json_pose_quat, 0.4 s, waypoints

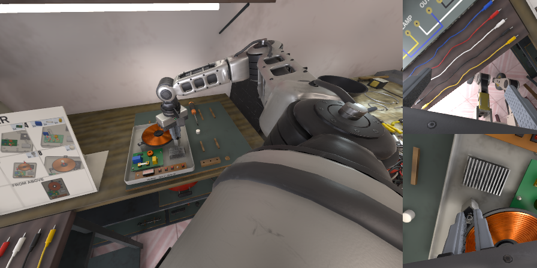R 423 -315 875, 0 0 -100, 15 99 0, 13. L 403 295 1081, 0 0 -100, 0 -100 0, 110. Base. Head -52 45. Camera 90 -64 1286, 44 -56 -71, -79 -62 0
{"right": {"position": [0.423, -0.315, 0.875], "rotation": [0.000, -0.075, -0.997, 0.000], "gripper": 0.013}, "left": {"position": [0.403, 0.295, 1.081], "rotation": [0.001, 1.000, 0.000, 0.000], "gripper": 0.110}, "base": [0.000, 0.000, 0.000], "head": [-0.908, 0.785]}

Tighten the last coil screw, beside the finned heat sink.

{"right": {"position": [0.423, -0.315, 0.879], "rotation": [0.000, 0.274, -0.962, -0.001]}}
